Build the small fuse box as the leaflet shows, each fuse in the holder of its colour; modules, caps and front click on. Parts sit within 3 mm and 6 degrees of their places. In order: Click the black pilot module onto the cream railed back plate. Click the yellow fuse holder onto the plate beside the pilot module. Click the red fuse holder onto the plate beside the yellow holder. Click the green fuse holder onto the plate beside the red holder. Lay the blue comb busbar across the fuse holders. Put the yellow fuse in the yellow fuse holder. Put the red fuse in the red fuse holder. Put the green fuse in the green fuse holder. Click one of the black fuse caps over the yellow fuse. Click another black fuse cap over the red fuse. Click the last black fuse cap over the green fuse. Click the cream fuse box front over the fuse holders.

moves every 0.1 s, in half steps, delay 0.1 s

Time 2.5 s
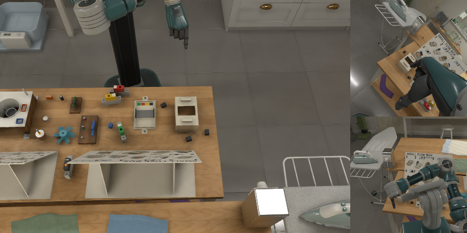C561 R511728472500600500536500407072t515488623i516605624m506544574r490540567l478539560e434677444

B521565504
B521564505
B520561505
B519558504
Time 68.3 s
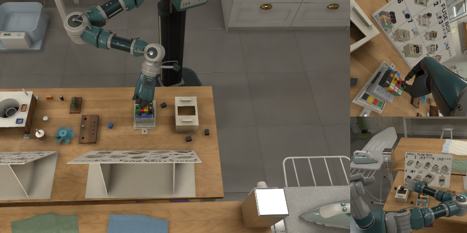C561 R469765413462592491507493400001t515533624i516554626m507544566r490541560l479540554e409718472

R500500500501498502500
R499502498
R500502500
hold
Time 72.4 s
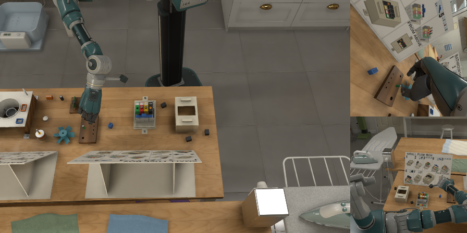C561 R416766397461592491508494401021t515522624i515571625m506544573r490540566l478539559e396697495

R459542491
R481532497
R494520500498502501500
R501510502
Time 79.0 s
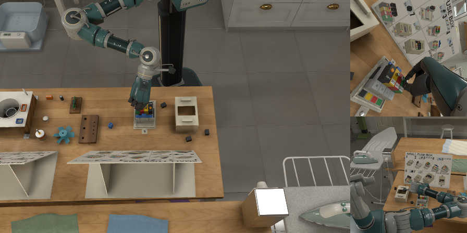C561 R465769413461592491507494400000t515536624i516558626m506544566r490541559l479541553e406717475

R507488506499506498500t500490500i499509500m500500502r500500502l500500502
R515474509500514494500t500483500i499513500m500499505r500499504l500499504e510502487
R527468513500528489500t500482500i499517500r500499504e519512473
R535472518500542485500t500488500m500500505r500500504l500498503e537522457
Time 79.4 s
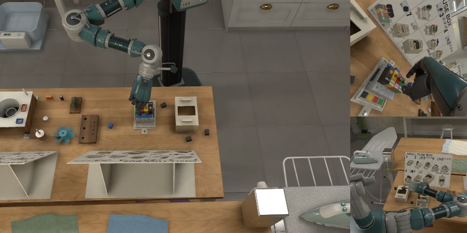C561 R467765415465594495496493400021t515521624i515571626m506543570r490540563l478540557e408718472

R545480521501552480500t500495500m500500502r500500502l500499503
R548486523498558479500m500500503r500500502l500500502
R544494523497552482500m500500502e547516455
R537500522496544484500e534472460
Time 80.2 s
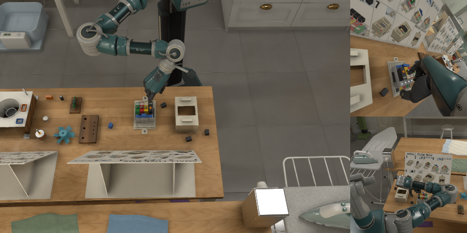C561 R486765424494600504428498430030t515516624i514577626m506543574r490540566l479539559e427713453

R537552522490544487500e542486470
R521558515493526492500e529500482
R507554508497510497500e514506492
R502540504
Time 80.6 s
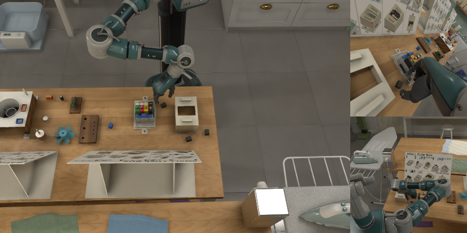C561 R492777427500600500415500447030t515516624i514577626m506543574r490540566l479539559e434712448

R501524502
R501512502
hold
R502500504
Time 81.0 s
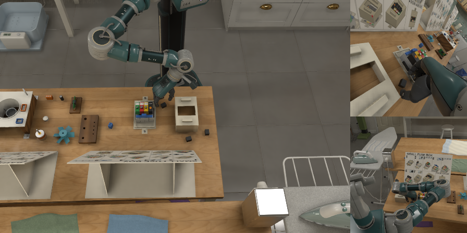C561 R491781426501600500415501447030t515516624i514577626m506543574r490540566l479539559e434713448

hold
Rt500502500i500497499
R501508502t500505500i500493499
R499518503
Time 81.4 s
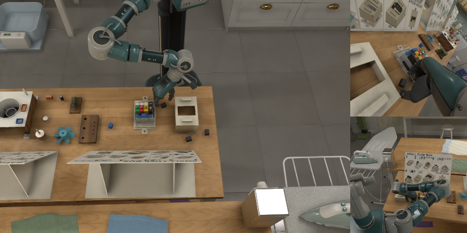C561 R492781427501600500415501447028t515516624i515576625m506543574r490540566l479539559e434713448

R499522503t500505500
R499518503t500504500i500496500
R501512502t500504500
R502508504t500504500i500496500
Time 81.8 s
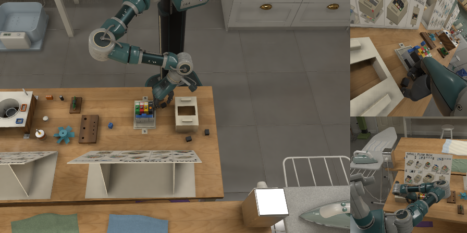C561 R491785427501600500415501447019t515523624i515570625m506543574r490540566l479539559e435715448

Rt500504500i500496500
Rt500504500
R501498502t500504500i500496500
Rt500504500i500496500
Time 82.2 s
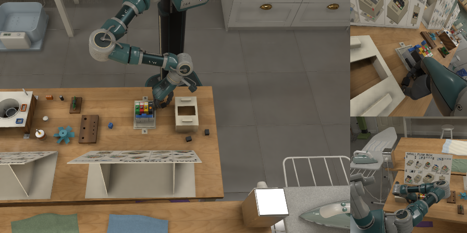C561 R491786427501600500415501447013t515527624i515566625m506543574r490540566l479539559e435716448

Rt500504500i500496500
Rt500504500i500496500
R501488502t500502499i500498499
R501474502500498500500t501507498i501493498m500500498r500501499l500500499
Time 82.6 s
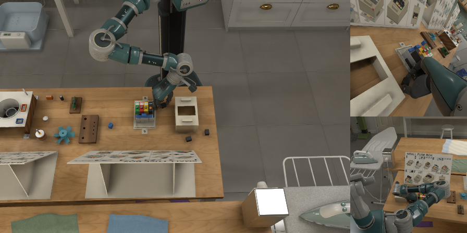C561 R491785427501600500415501447009t515529625i515564626m506543574r490540566l479539559e434715448

R498458501500494500500t501512496i502488496m500500497r500500497l500500497
R496446500500492500500t501514496i502487496
R490436496501482502500i502487496m500500497r500500497
R485430489501468502500m500500497r500500497l501501498e457462526
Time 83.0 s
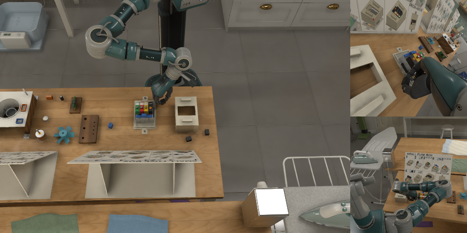C561 R490776426501600500418501443007t515531624i515562625m507544572r491540563l479539557e432713449

R476434484500456500500m500500497l501501498
R470442480500446500500m500500497r500500497l501501498
R464454476500436500500m500500497l500500498
R463466472500430500500m500500497r499500497l500500498
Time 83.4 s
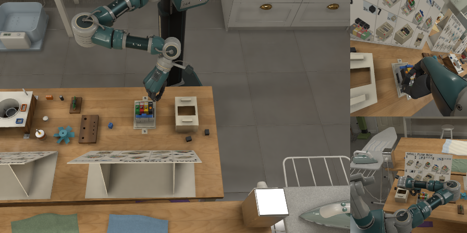C561 R485763421500600501443501418008t515530624i515562625m507544568r491540560l479540554e421706457

R463480472498430501500
R466492475498436501500m500500497r500501498l500501498
R473504481498448501500
R479514485497460499500
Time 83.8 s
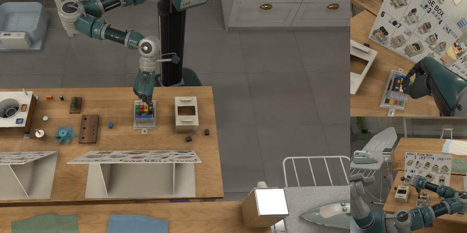C561 R476760415499600500492500400008t515530624i515562625m507544564r490541557l479541552e404706477

R487518490499474498500m500501499r499501499l500501499
R494518496500486500500
R499512503500494500500
Rr500502499
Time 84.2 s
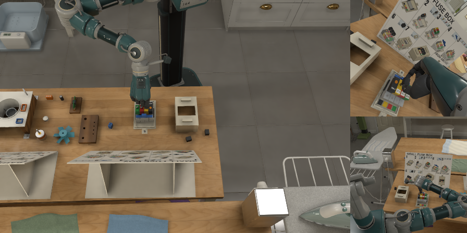C561 R474763413499600499505499400008t515530624i515562625m507545563r490542556l478542551e402707481

hold
hold
R499500503499502498500
R498504505
R500506504
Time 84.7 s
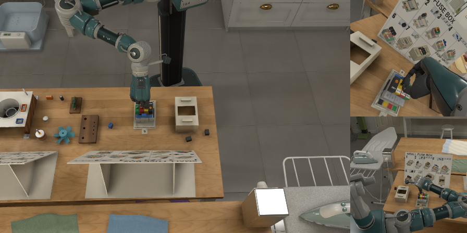C561 R473763413500600499505499400008t515530624i515562625m507545563r490543555l478542551e401707482

R501508502
R501512502
R502516504
R502518504
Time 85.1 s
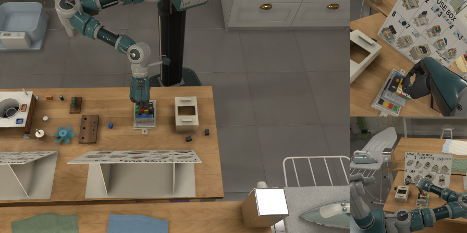C561 R473766413500600499505499400008t515530624i515562625m507545563r490543555l478542551e401707482

R501518502
R501516502
R502516504
R501518502
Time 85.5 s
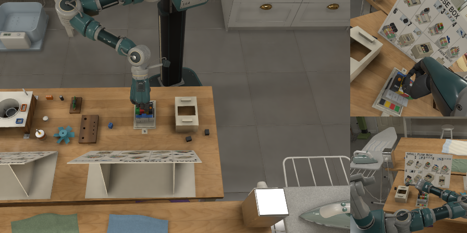C561 R473769413500600499505499400008t515530624i515562625m507545563r490543555l478542551e402707481

R501520502
hold
R501516502
R501510502
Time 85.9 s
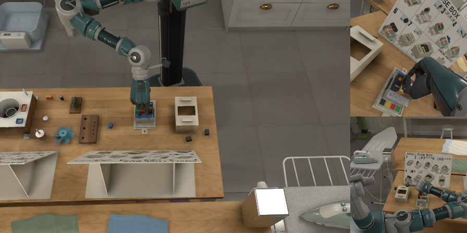C561 R473770414500600498505498400008t514530624i515562625m507545563r490543555l478542551e402707481

R501506502
R501502502
R501500502
hold
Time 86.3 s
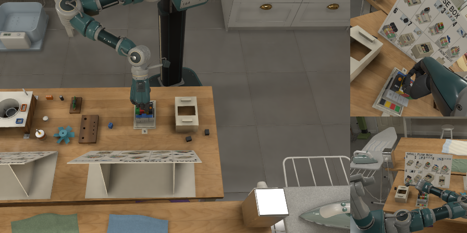C561 R473769413500600499505499400008t515530624i515562625m507545563r490543555l478542551e402708481

hold
Rt501507498i501494498
Rt500501500i500499500
Rt500499500i500501500
Rt500499500i500502500
Rt500498500i500502500
Rt500498500i500503500
Rt501491500i500509500m500500502r500498504l501498502
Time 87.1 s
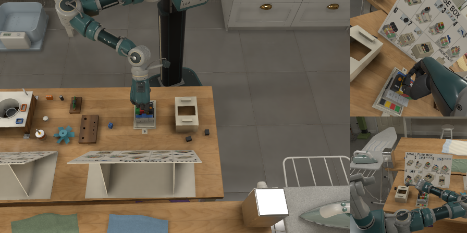C561 R473770413500600499505499400012t515527624i515564625m507545563r490543555l478542551e402707481

Rt501486500i500512501m500498507r500499503l500499503
Rt501486500m500498508r500498507l501498505
Rt500494500i500506500m499499507r500499504l500499503
Rt499500500m499501505l501498503
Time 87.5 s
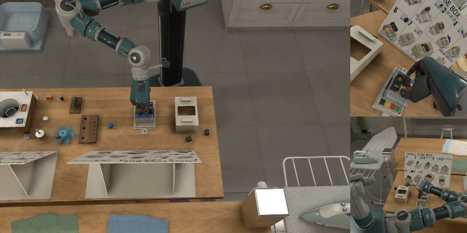C561 R473770413500600499505499400030t515514624i515576626m507543570r490541561l479540555e402707481

Rr500500502l500499503
Rt500502500r500500502
Rr500500502
Rr500500502l500500502
Rr500500502
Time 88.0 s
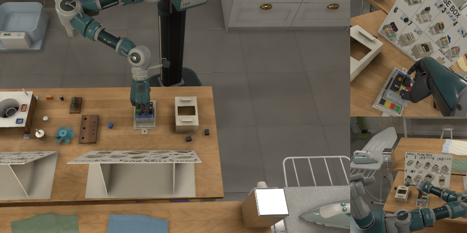C561 R473769413500600499505499400030t515516624i515577625m506544574r490541564l478539559e402707481

R502488504
R502470504
R510456498500492500500
R525450488500474500500
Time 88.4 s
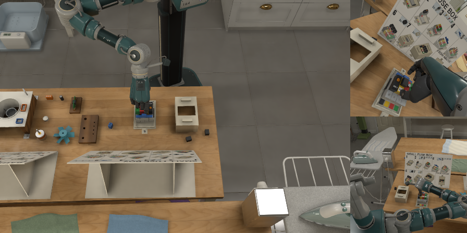C561 R474764413500600499507499400030t515516624i515577625m506544574r490541566l478539560e401707482

R542458476500454500500
R554474469502438499500
R561486464500428500500
R565494463500426500500
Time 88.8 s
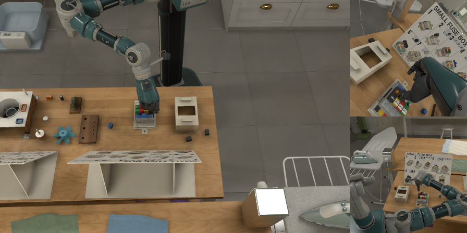C561 R483758408500600500541500409030t515516624i515577625m506544574r490541566l478539560e404706478

R565500463500426500500
R564506465499426498500
R564512465499426498500
R563516464498426501500
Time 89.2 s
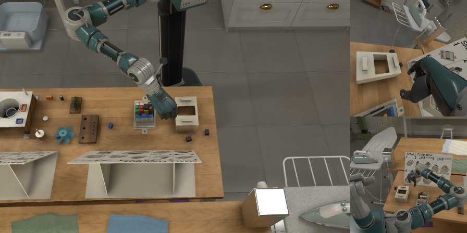C561 R498760398500600500586500449030t515516624i515577625m506544574r490541566l478539560e416707462

R563522464498424501500
R563530464500424500500e592502428
R562540466499430498500e603506430
R558546468497436497500e604522443
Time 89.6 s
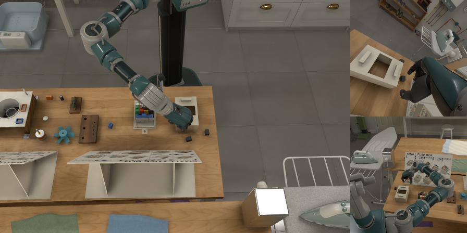C561 R510765391499600500600501495030t515516624i515577625m506544574r490541566l478539560e430709451

R543558478497448499500
R527556487498466501500
R515548494500482500500
R506532500
